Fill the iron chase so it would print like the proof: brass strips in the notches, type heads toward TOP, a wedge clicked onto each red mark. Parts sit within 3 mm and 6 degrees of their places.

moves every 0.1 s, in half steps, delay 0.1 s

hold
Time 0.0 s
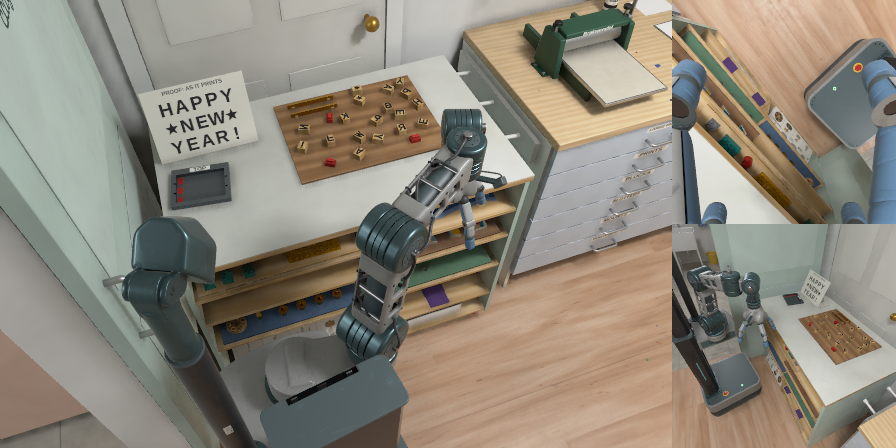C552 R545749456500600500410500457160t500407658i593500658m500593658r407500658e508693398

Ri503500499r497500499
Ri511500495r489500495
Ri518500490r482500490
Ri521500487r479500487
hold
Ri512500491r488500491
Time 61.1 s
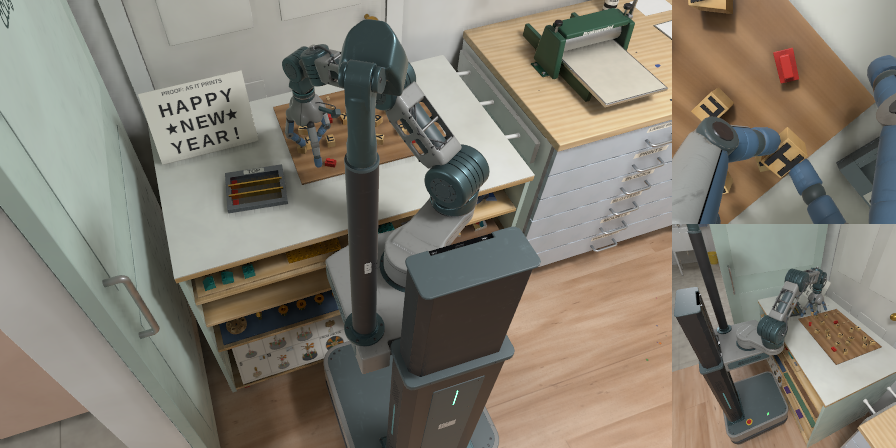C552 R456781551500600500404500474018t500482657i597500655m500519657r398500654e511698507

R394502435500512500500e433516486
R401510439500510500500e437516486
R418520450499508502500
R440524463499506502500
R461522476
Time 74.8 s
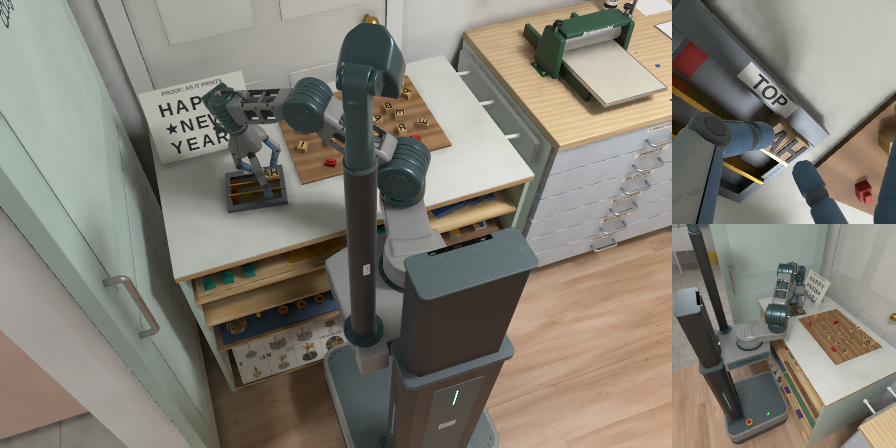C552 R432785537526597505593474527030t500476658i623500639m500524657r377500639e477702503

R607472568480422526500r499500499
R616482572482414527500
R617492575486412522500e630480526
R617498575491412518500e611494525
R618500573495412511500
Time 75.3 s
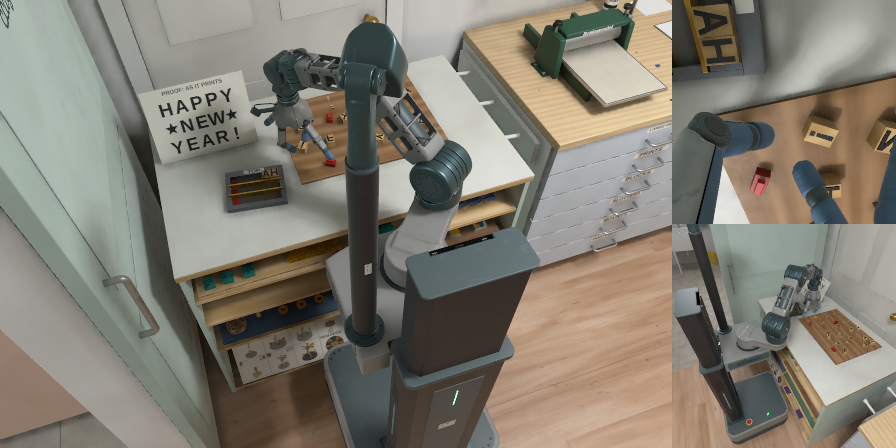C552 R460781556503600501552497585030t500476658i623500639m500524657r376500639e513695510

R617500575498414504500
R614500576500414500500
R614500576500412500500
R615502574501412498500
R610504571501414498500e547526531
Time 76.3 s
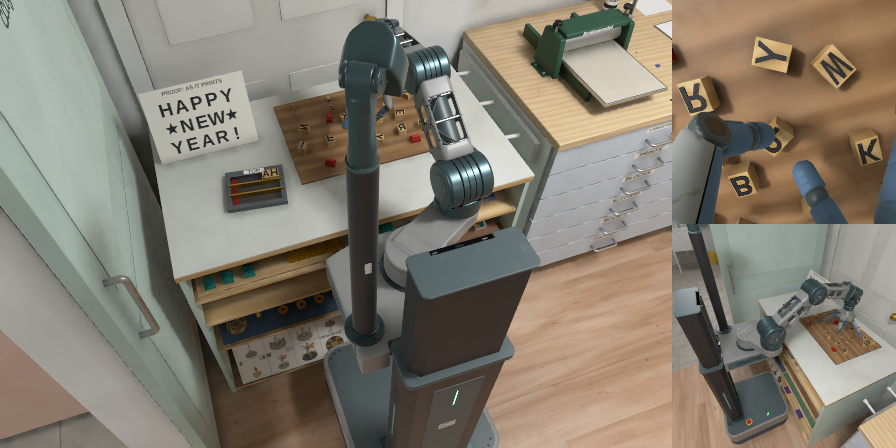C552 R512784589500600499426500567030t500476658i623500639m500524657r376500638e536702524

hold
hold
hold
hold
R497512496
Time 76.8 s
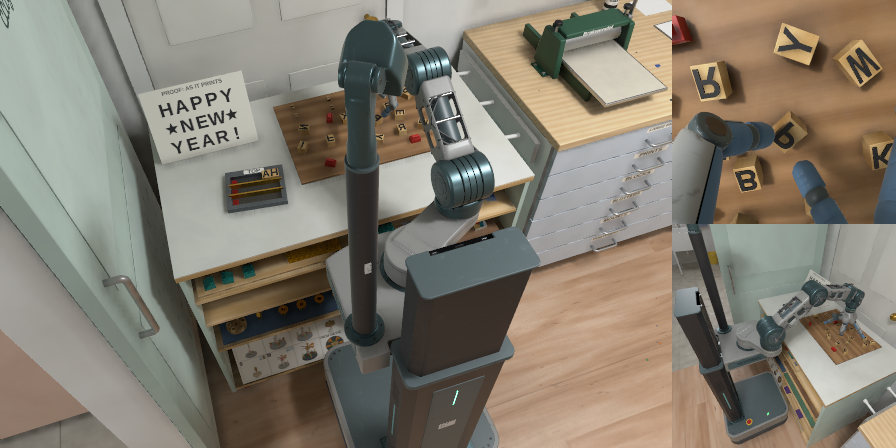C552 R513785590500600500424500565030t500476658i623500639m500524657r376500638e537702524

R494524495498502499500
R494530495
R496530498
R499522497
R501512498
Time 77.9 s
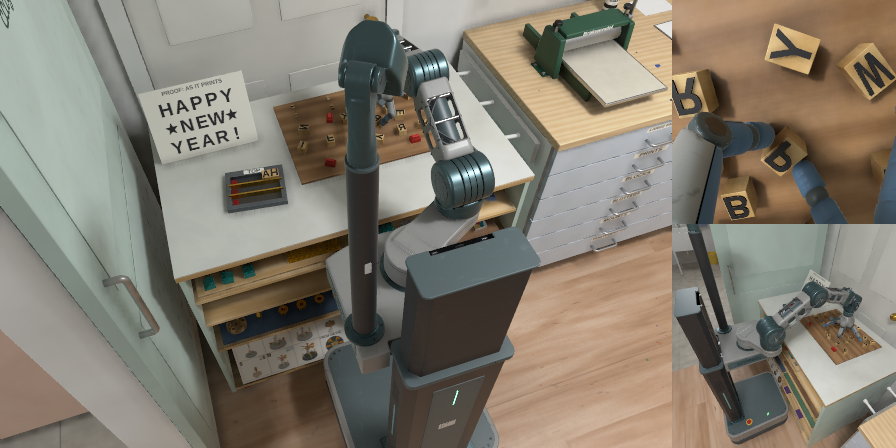C552 R513792589500600500424500565028t500477658i623500639m500523657r376500638e536704525

Rt500506500m500495500
Rt500502500m500499500
Rt500506497i499500501m500491496r501500501
Rt500511494i494500505m500482491r504500504
Rt500515492i493500506m500477487r507500506
R500494500i493500505m500477487r507500506
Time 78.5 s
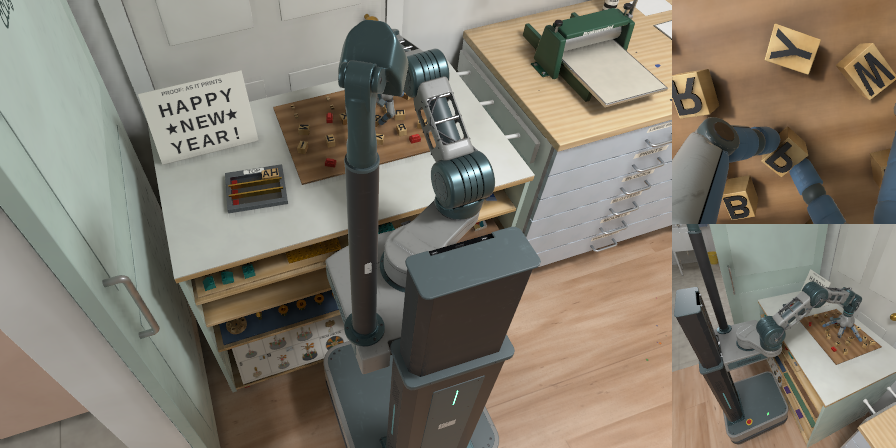C552 R513792589500600500424500565019t500482657i621500641m500520658r378500640e536704525

R500486500i493500505m500477487r507500506
R500468500i493500505r507500505
R496452498i493500505r506500504
R485458490500496500500i493500505r505500504
R467476481500492500500i493500504r507500504
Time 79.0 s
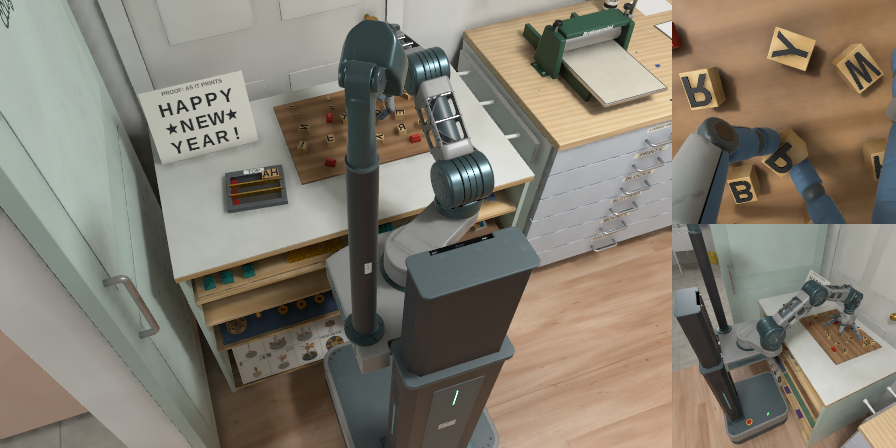C552 R512785589500600500424500565018t500483657i610500649m500520657r389500649e536701523

R439484465500484500500i493500504r506500504
R413482450500476500500i492500504r503500502
R397486439500472500500i493500504r504500502e457486469
R389492435500472500500m500477487r501500501e455496470
R389496435500470500500
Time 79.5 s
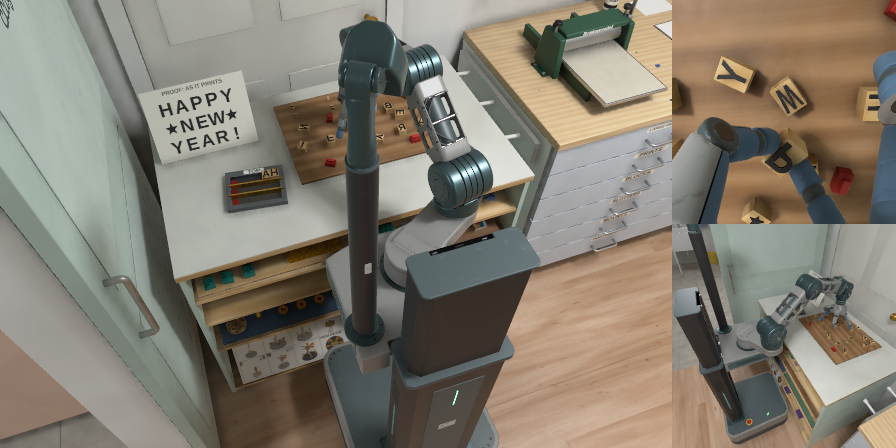C552 R492781577500600500413500550018t500483657i600500655m500520657r396500653e526697516

R389498435498470499500i498500501r501500500
R388502434497470501500r497500498
R388502434499470502500
R390500433500470500500r501500500
R390498433500470500500e437510484
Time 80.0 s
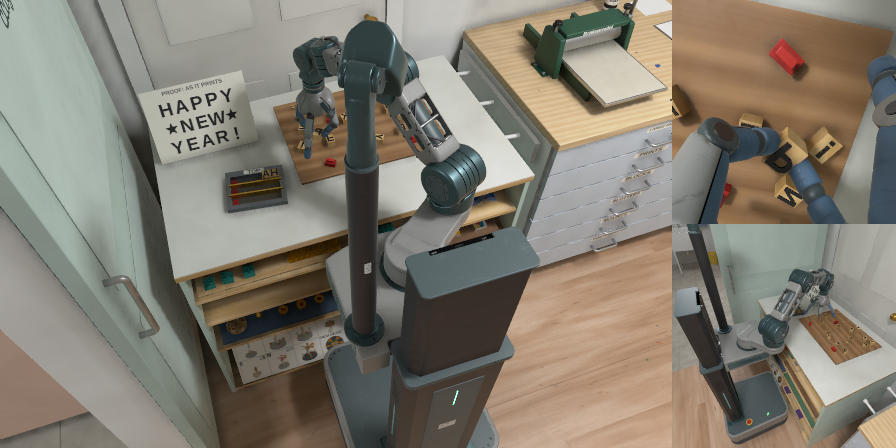C552 R462781559500600500403500524018t500483657i597500656m500520657r394500652e511696511

R388500434499470502500e435518487
R389500435499470502500r504500502
R391502436500472500500r505500502
R395506438500472500500
R408514447500476500500r504500502
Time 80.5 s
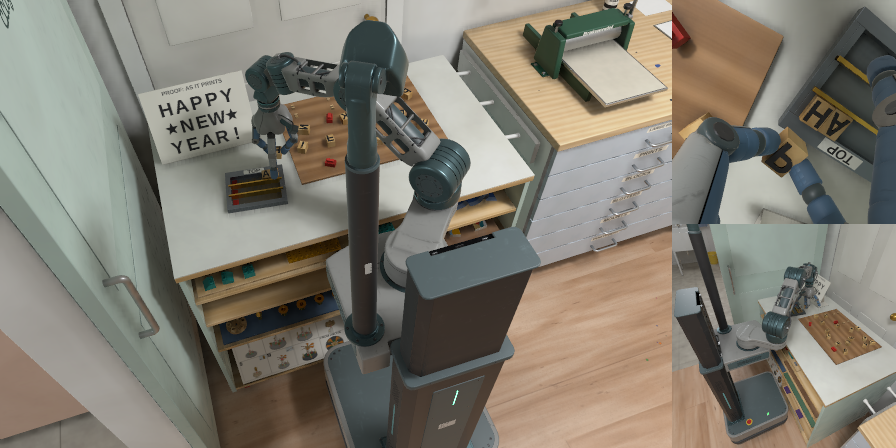C552 R433781542501600500400501497018t500483657i597500656m500520657r400500655e492701507

R425522458501480503500
R450524470501486503500
R469518482499492502500
R487510491
R496504498
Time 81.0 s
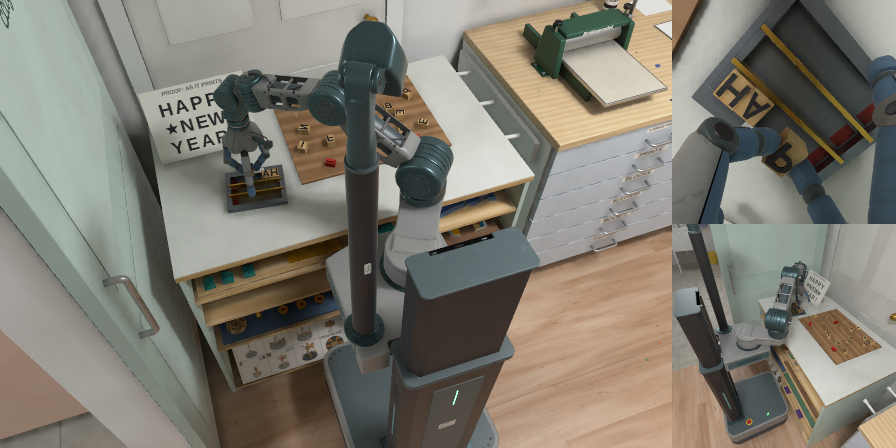C552 R418786533500600499401500483018t500483657i597500656m500520657r403500656e482705505

hold
hold
hold
R502508501
R504516502
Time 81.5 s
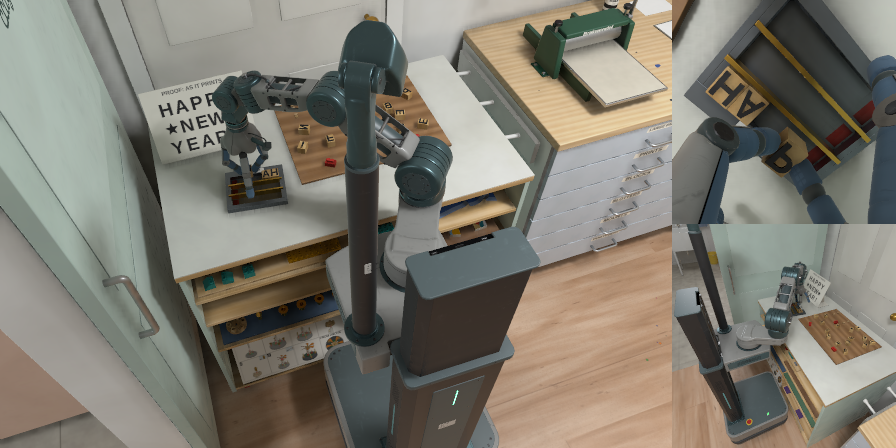C552 R418787533500600499401500484018t500483657i597500656m500520657r403500656e483705505

R504518502e501514503
R500516500
R501510498502498501500
R500508496
R502506496
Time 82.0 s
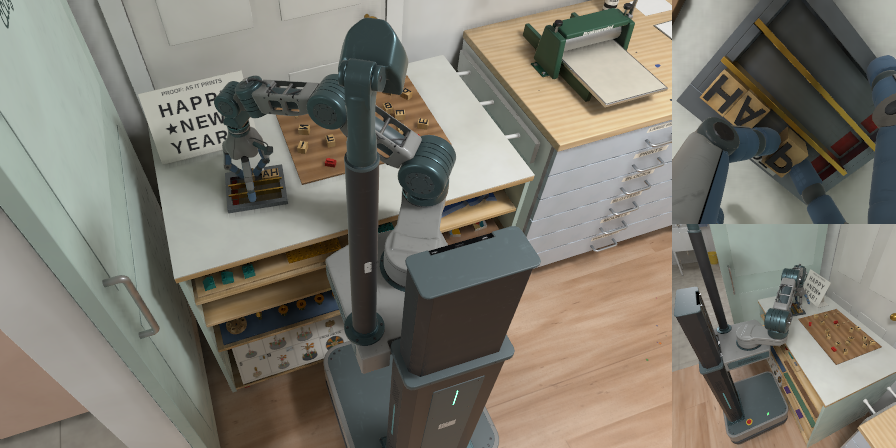C552 R418790533500600500402500483018t500483657i597500656m500520657r403500656e483707505

R500510500
R499512502
R499512502
R500510500
R500508500
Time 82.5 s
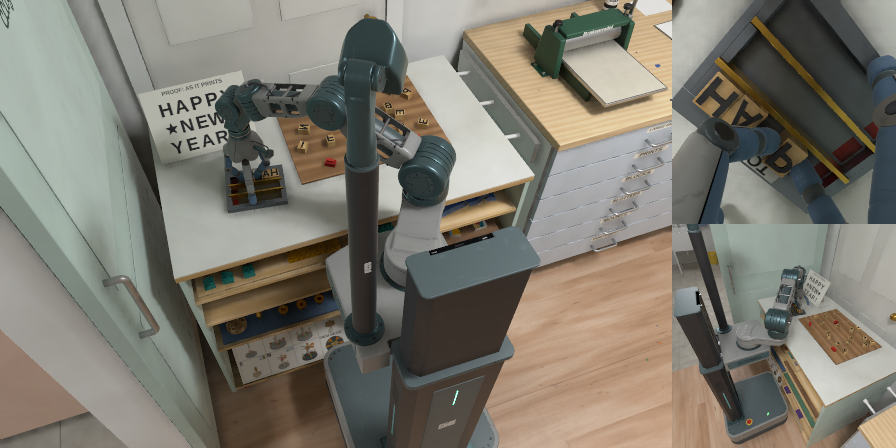C552 R418793533500600500402500483018t500483657i597500656m500520657r403500656e482708505

hold
hold
hold
R497498501502502492500t500507497m500487494
R496494500505502482500t500501500i501500500m500501500
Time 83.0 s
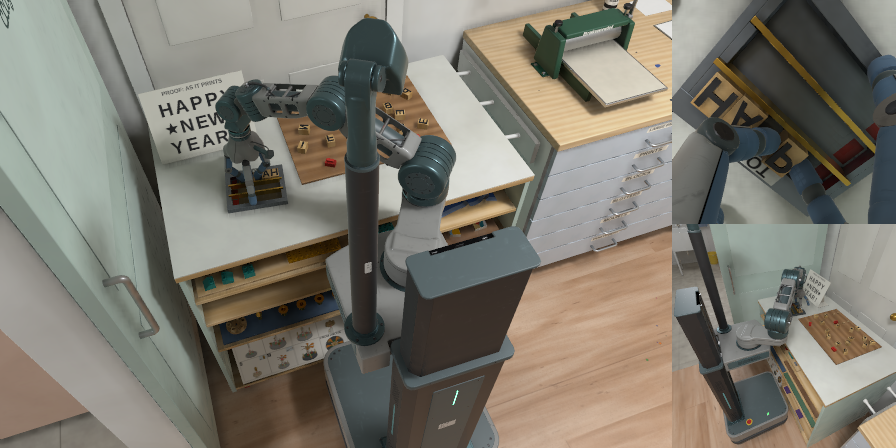C552 R419793533502600500401502483018t500482657i598500656m500520657r403500656e481708506

R491490500508500471500t500498500i501500500m500502500
R491486500508500462500t500496500i500500499m500504500
R501490498506500465500i499500500
R515494496505500473500
R533496501505500485500t500497500i511500494r489500494
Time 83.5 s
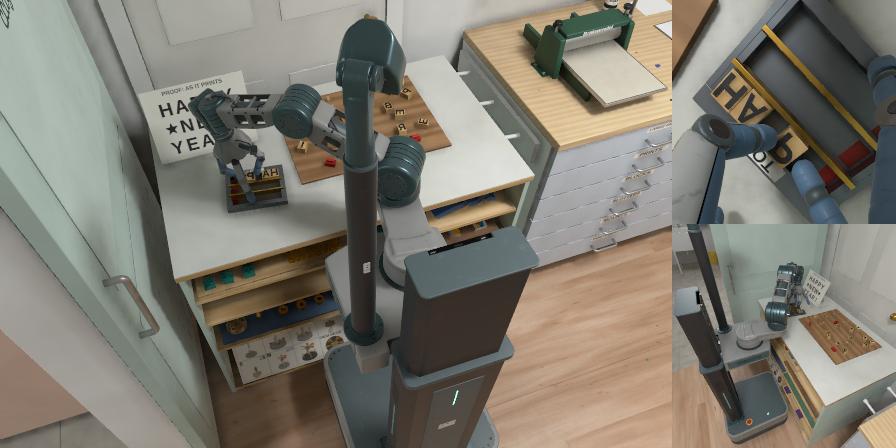C552 R419791533528596504405528484027t500478658i598500656m500524657r403500656e460708500

R534498504i517500490r485500491
R525500504i518500489r485500491
R513498502i515500489r486500490
R504500500i510500492r489500492
Rr491500493
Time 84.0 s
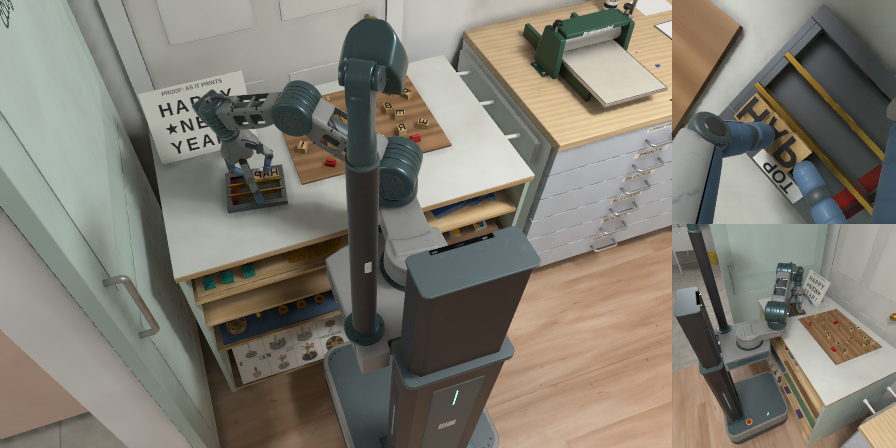C552 R424791534530595505406531484031t500476657i619500642m500525658r383500644e463706500

R497492501
R491482500
R502476505498498504500
R524474519497494510500i501500499r499500499e552490513
R561468544493490519500i502500499r498500499
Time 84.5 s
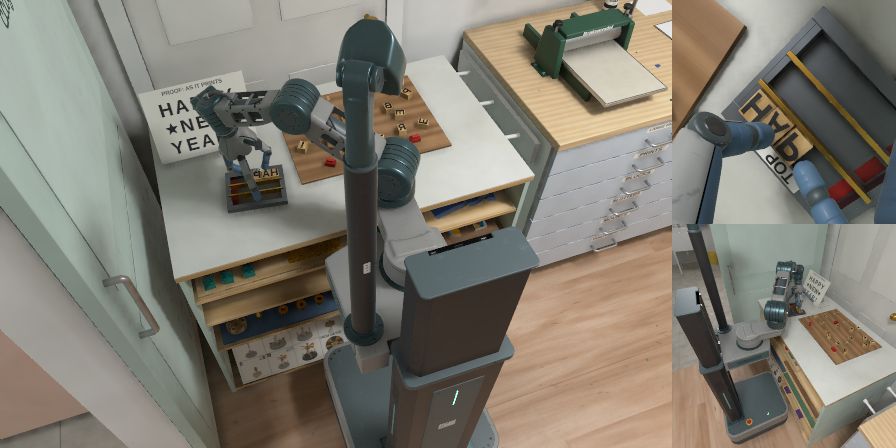C552 R425786536527596505406528482030t500476657i622500640m500525658r378500640e466704501

R586464564492486525500
R605470576492484529500i501500499r499500499
R611482578492482529500
R610492580493482523500
R609498582494480517500
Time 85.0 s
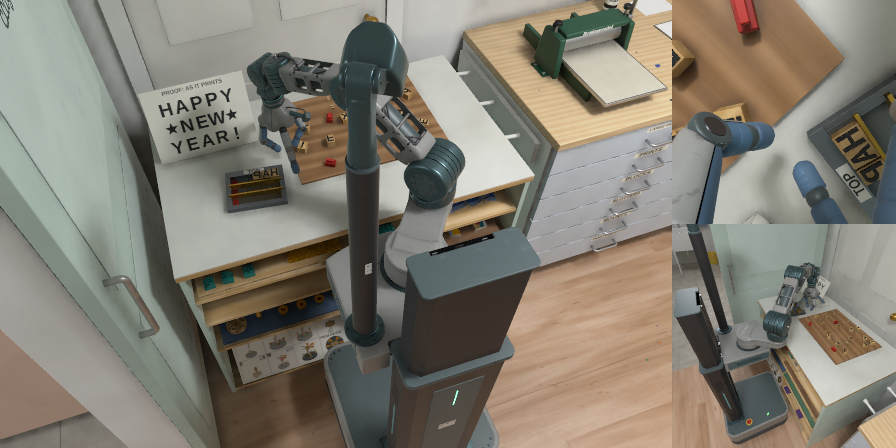C552 R451780555505600501406505467030t500476657i624500638m500525658r376500638e502697510

R609500582497480510500
R611500583498482504500e564506533
R609500582499482502500e556512535
R609502582500482500500e553516533
R609500582500482500500
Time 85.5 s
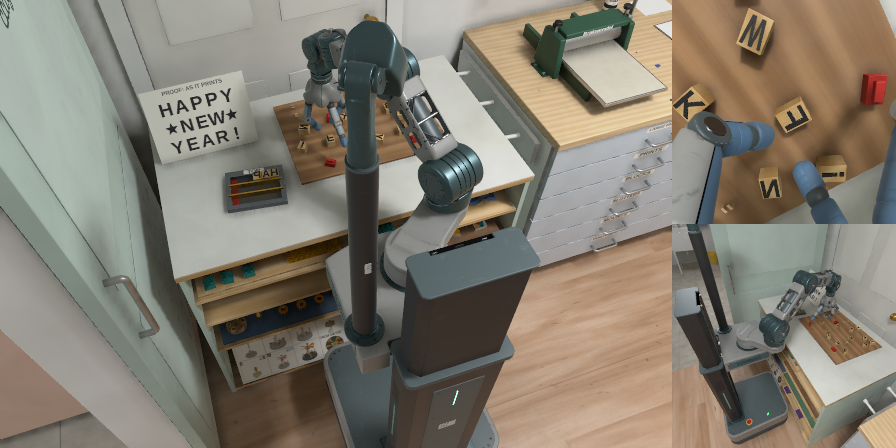C552 R479780576500600500413500451030t500476657i624500638m500525658r376500638e520699519

R607500581500482500500
R607500581500482500500
R607500581503482499500
R607500581503482499500
R607500581503482499500
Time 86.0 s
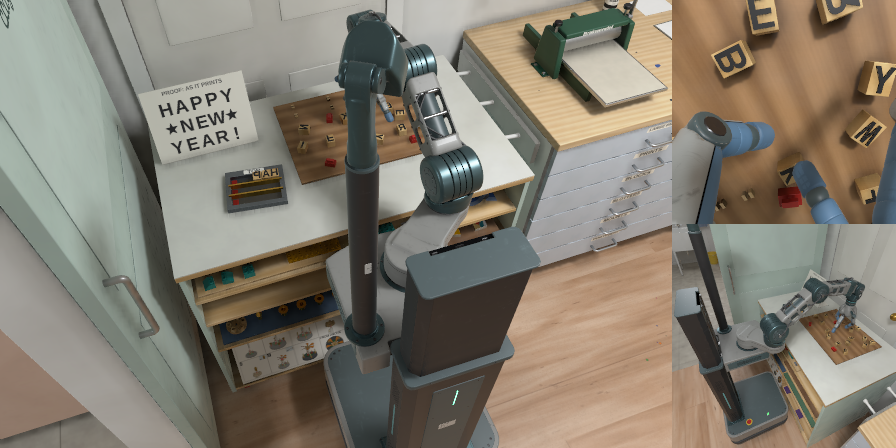C552 R508780598500600500423500436030t500476657i624500638m500525658r376500638e531705530

R605502580504482497500
R602504578504482497500
R587512567506484496500
R572520557511486496500
R550518539512492495500
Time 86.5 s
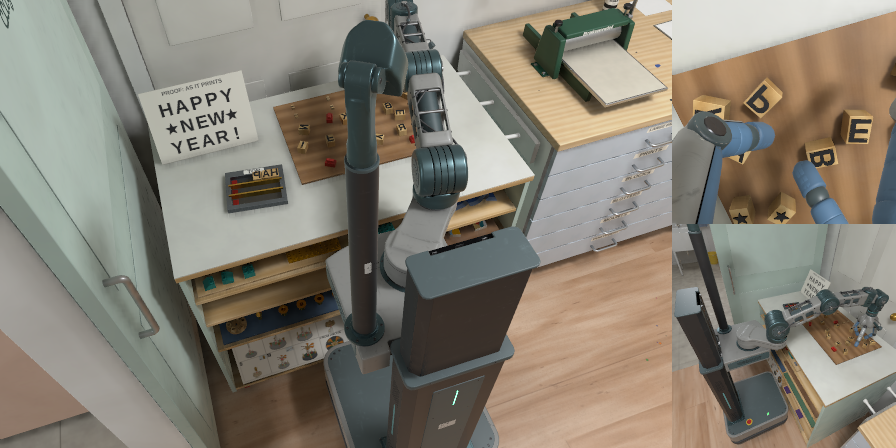C552 R533783617501600504434503425030t500476657i624500638m500525658r376500638e537717542

R530514524509496496500
R510508512
R502504505
hold
hold
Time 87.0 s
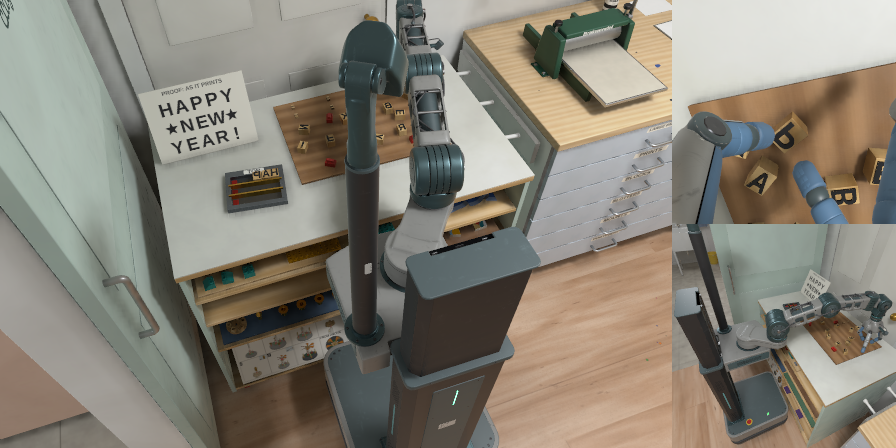C552 R537785620502600507435507424030t500476657i624500638m500525658r376500638e537718543

hold
R504512497498502499500
R508524497498504499500
R507532499496504498500
R504530500
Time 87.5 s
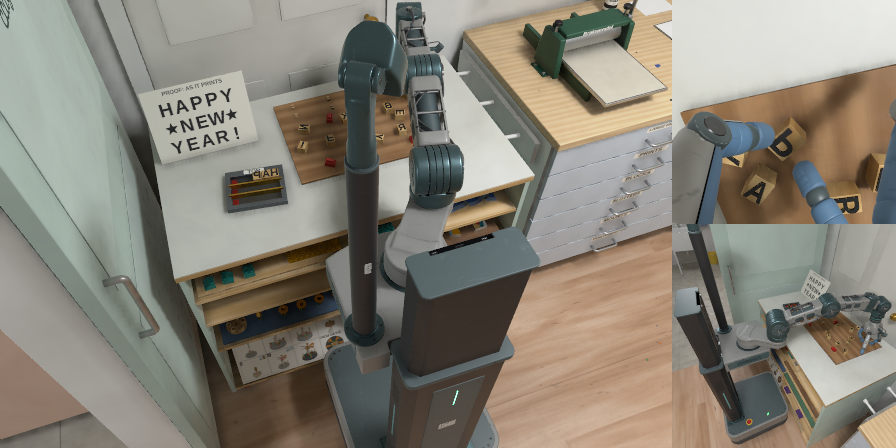C552 R538789620503600506434507425030t500476657i624500638m500525658r376500638e537720544

R497522501498502499500
R500512500e500518504
R500504500e502512501
Re501506503
hold
